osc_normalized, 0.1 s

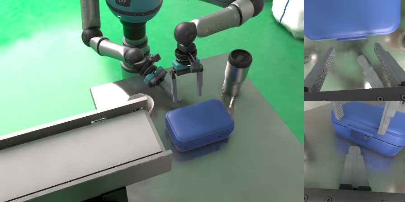R 308 337 38, 27 90 -33, 96 -29 -1, 0. L 322 371 89, 19 19 -96, 71 -71 0, 80. Camera 1006 556 883, -59 -27 -76, -42 91 0

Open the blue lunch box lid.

[0.013, 0.036, -0.008, 0.001, -0.001, 0.028, 0.99, 0.009, 0.021, -0.047, 0.000, 0.000, 0.000, -1.00]
